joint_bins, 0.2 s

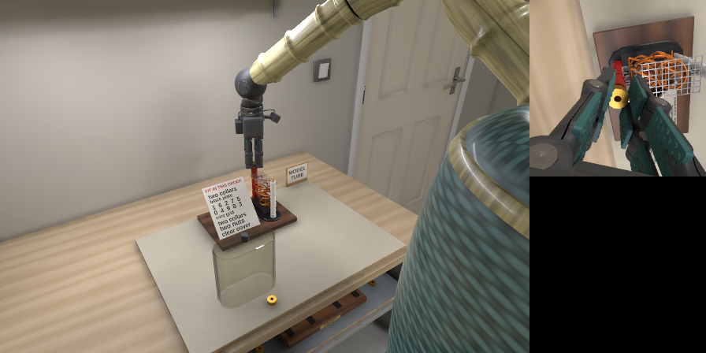R joints 130 -7 31 83 -25 -53 145, 795 112 179, 0 0 -100, -97 23 0, 17. Torso joints 677. Base. Camera -105 398 648, 82 -29 -49, -34 -94 -2

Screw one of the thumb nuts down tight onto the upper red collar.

128 129 129 128 128 128 128 17 128 128 128 128
